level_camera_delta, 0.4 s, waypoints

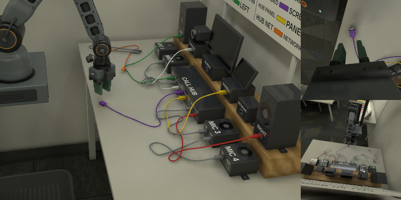R -160 809 1419, 0 100 0, 68 0 74, 33. Base. Camera 889, 2 51 86, 100 -4 0

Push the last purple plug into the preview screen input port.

R510563499500502500497
